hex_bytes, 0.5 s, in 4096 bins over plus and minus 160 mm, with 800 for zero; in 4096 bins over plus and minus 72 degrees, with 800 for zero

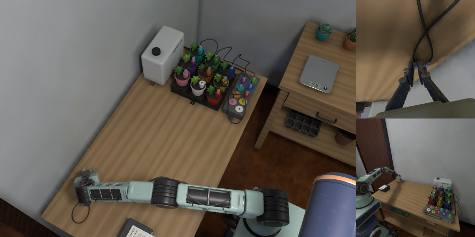R -396 1487 550, -17 81 56, -96 -1 -29, 12. Base. Camera 1511, 0 87 50, 100 0 0

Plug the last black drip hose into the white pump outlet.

7AE482648800800800FF1800800800
